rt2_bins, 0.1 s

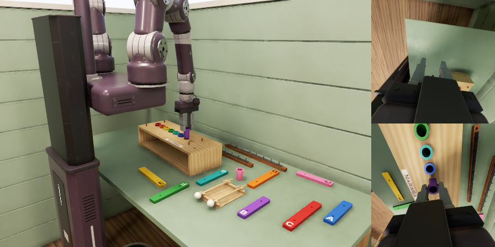R 331 -55 917, 0 0 -100, 100 -6 0, 29. L 141 445 1015, 0 0 -100, 100 -6 0, 37. Base. Camera -427 -946 1298, 62 73 -30, 76 -65 0

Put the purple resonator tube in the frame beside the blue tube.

0 128 128 126 128 128 128 255 128 128 128 128 128 128 154 128 128 128
